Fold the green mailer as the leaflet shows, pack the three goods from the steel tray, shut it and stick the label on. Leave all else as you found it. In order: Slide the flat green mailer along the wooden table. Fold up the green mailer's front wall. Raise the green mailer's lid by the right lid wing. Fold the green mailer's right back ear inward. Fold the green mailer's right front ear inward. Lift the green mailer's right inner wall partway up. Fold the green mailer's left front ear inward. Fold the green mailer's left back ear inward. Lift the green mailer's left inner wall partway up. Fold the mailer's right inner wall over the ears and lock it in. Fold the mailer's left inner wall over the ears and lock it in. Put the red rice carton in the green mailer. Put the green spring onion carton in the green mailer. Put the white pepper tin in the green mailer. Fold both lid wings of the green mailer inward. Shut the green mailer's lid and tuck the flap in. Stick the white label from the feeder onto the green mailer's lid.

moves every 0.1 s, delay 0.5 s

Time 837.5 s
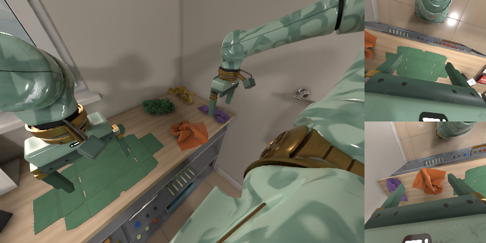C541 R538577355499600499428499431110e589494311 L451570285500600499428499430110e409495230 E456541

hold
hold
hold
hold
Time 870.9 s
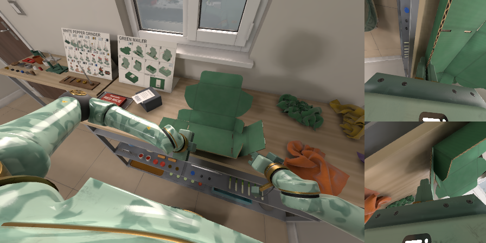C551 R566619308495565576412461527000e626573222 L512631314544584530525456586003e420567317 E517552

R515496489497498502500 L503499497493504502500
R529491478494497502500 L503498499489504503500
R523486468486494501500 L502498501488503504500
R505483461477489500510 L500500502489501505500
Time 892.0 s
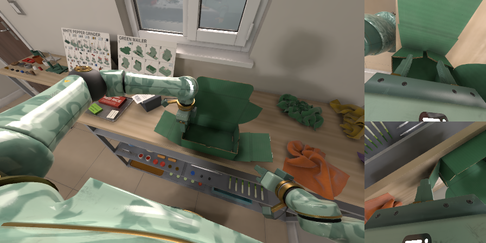C551 R574627292496566575412462528000e630565209 L502622341500600501530499595063e433552324 E517552

R481471514503498519500
R478469510501496524510
R477470512499496523509
R476474518496496518519
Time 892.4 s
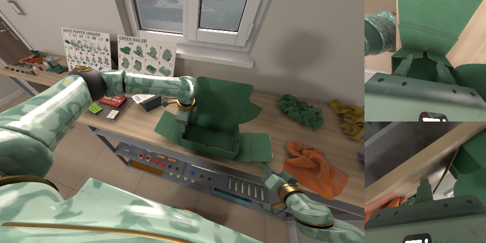C551 R584631299501554584412460526000e628568205 L502622341500600500530500595062e433552324 E517552

R478481525493498510500e501499531
R482489531490501502540e498503543
R483496532488505495526e491510551
R480502528487508490517
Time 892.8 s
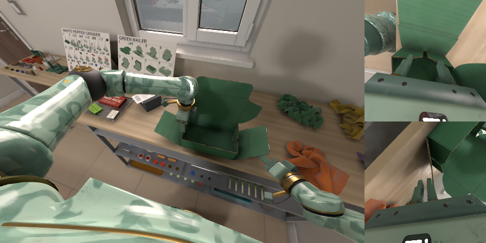C551 R574618305480549585429433522008e630565207 L502622341500600500530500596062e433552324 E517552

R477511521489509491500
R475522514492509495500
R483528510493504492500
R495529507492497485500
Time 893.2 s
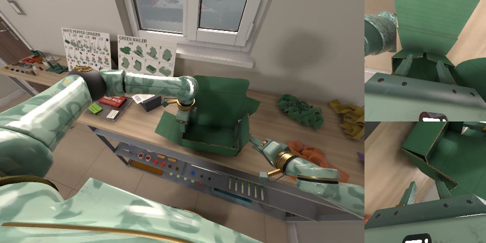C551 R567612316477557579434432530055e630565218 L502622341500600500530500596062e433552324 E517552

R504525507491490478500e487500524
R507518507491486474495e489494525
R507513506491485472500e488493525 L500499499
R508511505490486473484 L499493499
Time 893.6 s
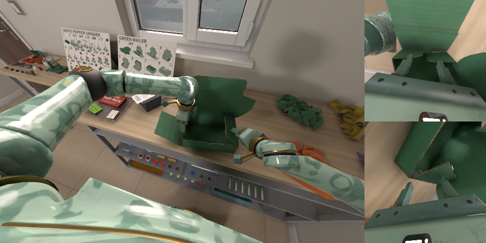C551 R557618324493569572431445547065e621575239 L502622341500600500530500596062e434552324 E517552

R506508504492490479500 L497485496
R504504501495496487500 L495479493
R502502500498499493500 L495479492
R502502500499500496460 L495484493
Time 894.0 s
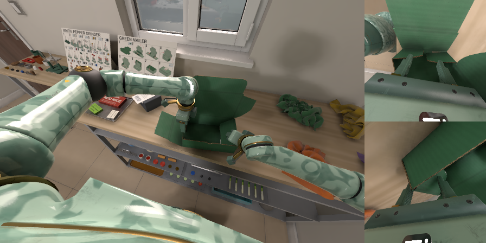C551 R559627327508577563410478539060e614576249 L502623341500600500530500596062e434552324 E517552

R501502500499501499490 L497491496
R501502499499501499490
R501501499500501502466 L500499500
R500499499501501507500
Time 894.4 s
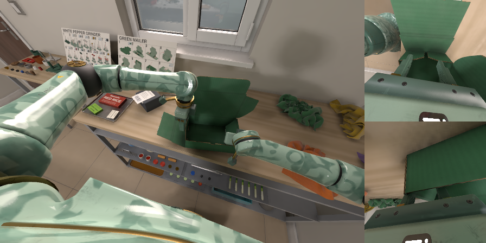C551 R561630329522578558404507528044e609575257 L501616338500600500530500595062e432549325 E517552

R502500499501500505500
R501499500500500501500
hold
hold
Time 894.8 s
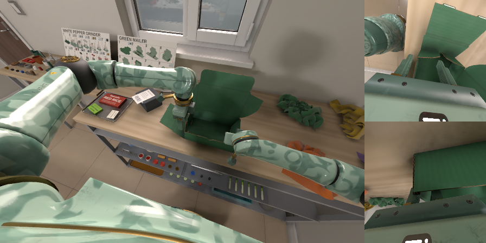C551 R561630329521578559404505528017e609575256 L500613337500600500530500595062e430546325 E517552

R500500500500500500509
R500503500
R500508500
R500512499500500500500
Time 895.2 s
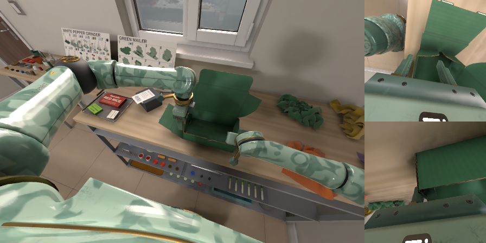C551 R562630329517579559404500529009e611575255 L499613337500600500530500595062e429546325 E517552

R500512499
R500511499
R500510499
R500509499
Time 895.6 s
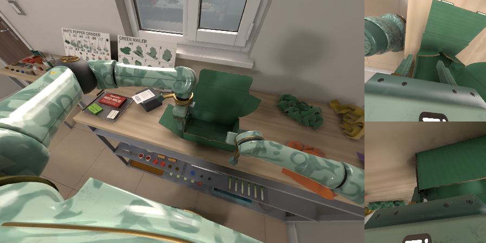C551 R562631329518579559404500529009e611575255 L500613337500600500530500595062e430546325 E517552

R500509499500500500509
R500509499 L500500500
R500510500
R500510500
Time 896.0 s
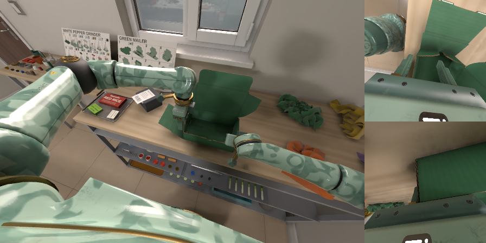C551 R562634329518579559404500529009e610577255 L500613337500600500530500595062e430546325 E517552

R501510500
R501511500
hold
hold
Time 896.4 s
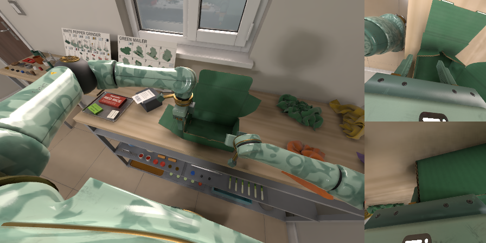C551 R562635329517579559404499529010e610577255 L500613337500600500530500595062e430546325 E517552

R501511500
R501511500501500498500
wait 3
R501512500
R501513500
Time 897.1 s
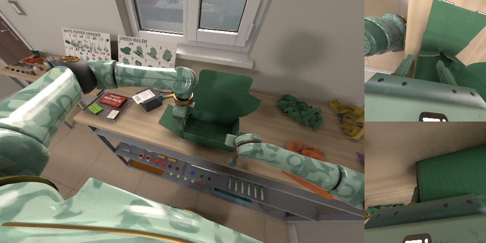C551 R562635329517580558404499529010e610577255 L500613337500600500530500595062e430546325 E517552

R501514500
hold
hold
R501514500
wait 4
R501514500
hold
hold
R501513500 L509502496500500500493
R501511500 L520504489501500500479
R501510500 L532506480
R501508500 L539509475502499499489
R501506501 L533518479
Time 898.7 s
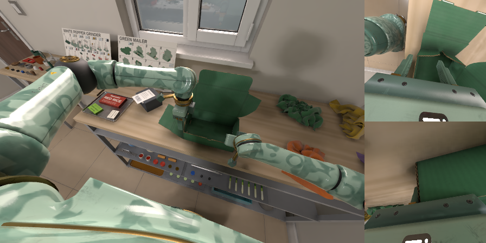C551 R562635329516580558404499529010e610577255 L500612337500600500530500595062e430546325 E517552

R501505501 L522527486501500499496
L511527494
L504522499
L501514500500500500500
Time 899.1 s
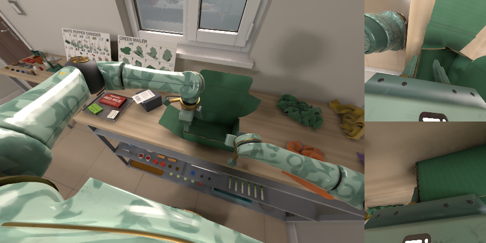C551 R562635329516580558404499529010e610577254 L507614332500600501530499595041e437547326 E517552

L500507500
L500503501
hold
hold
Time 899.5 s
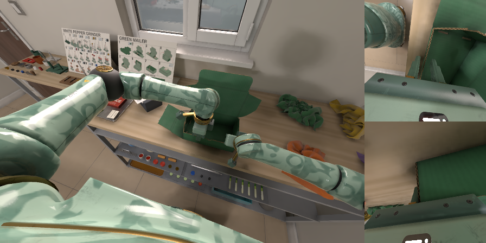C551 R561635329516580558404499529010e610577254 L518623325501600503529497596026e447553325 E517552

L500500500500500500474
hold
hold
hold
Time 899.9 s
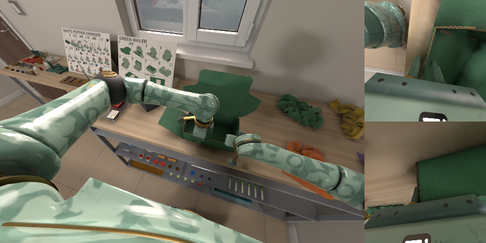C551 R561635329516580558404499529010e610577254 L518627325501600503529497596026e448556324 E517552

hold
hold
R500500500500500500500
hold
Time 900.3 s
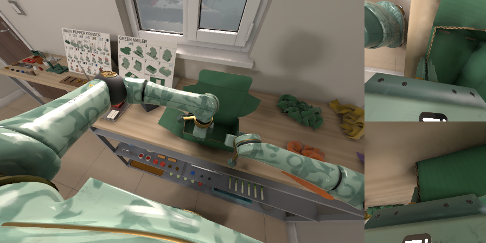C551 R561635329516580558404499528010e610577254 L518627325501600504529496596003e448556324 E517552

hold
hold
R500500500501500500510
R500500500500500500504
hold
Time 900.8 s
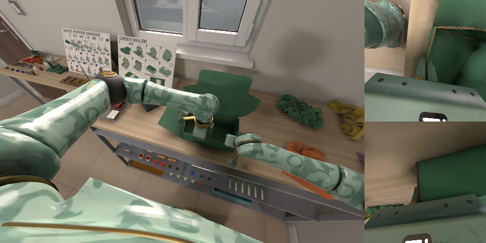C551 R561635329516580558404499528010e610577254 L518627325501600504529496596003e448555324 E517552

hold
hold
R501497501502501498500
R501492501
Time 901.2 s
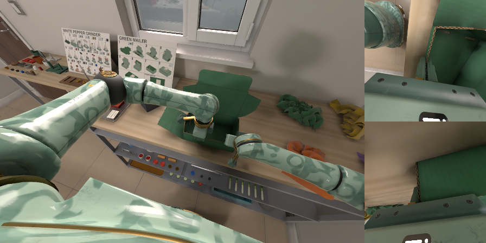C551 R561635329516580558404499528020e610577254 L518627325501600504529496596003e448555324 E517552

R500490501 L497500492
R500491500 L494500483
R499494500 L493500479
R500496500 L494500481
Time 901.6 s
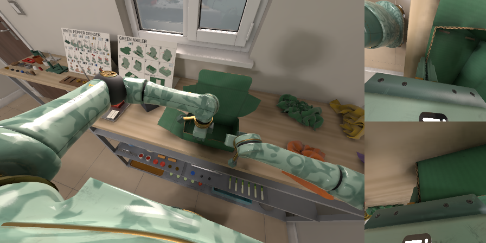C551 R561635329516580558404499528014e610577254 L518627325501600504529496596003e448555324 E517552

L497500488
L499500495
hold
R499500500500500500486
